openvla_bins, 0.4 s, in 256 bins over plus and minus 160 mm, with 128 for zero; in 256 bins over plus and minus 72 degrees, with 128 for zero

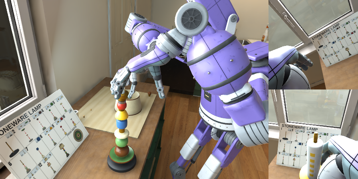R -49 15 776, -22 97 -4, -92 -20 35, 53, tips 14 12 124, 24 80 125, 6 81 126, -10 43 56. L 17 10 531, -3 90 44, 100 7 -7, 96, tips 15 12 123, 21 -106 124, 4 -106 125, -13 -107 122. Base. Camera 722, 3 -90 -44

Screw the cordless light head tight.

127 128 129 130 64 97 158 129 127 128 128 129 128 128 131 128 128 126 132 128 128 128 128 128 128 255 128 128 128 128 128 128 128 128 128 128 128 128 128 128 128
